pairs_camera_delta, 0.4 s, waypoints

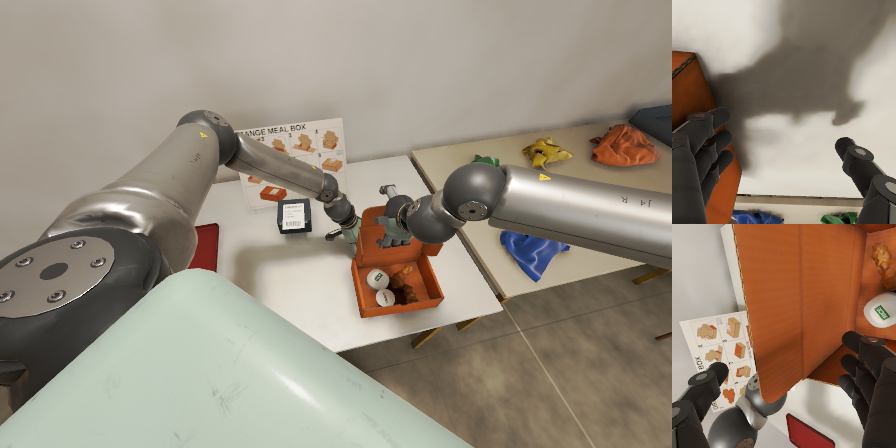R 125 -19 619, -10 -5 99, 12 99 6, 107, tips 0 -63 144, 23 61 146, 0 62 146, -23 61 146. L 102 66 877, 42 50 76, -14 -79 60, 99, tips 0 59 145, 23 -58 147, 0 -57 147, -23 -57 147. Base. Head 32 53. Camera 782, 0 -60 -80

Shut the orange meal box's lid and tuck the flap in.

R: position x=+0 y=+21 z=+32 rotation rx=+0.5 ry=-0.3 rz=+0.4 grip=+1 thumb thumb_x=+0 thumb_y=+0 thumb_z=+0 index index_x=+0 index_y=+0 index_z=+0 middle middle_x=+0 middle_y=+0 middle_z=+0 ring ring_x=+0 ring_y=+0 ring_z=+0 | L: position x=+0 y=+0 z=+0 grip=+1 thumb thumb_x=+0 thumb_y=+0 thumb_z=+0 index index_x=+0 index_y=+0 index_z=+0 middle middle_x=+0 middle_y=+0 middle_z=+0 ring ring_x=+0 ring_y=+0 ring_z=+0 | base forward=+0 left=+0 turn_left=+0.0
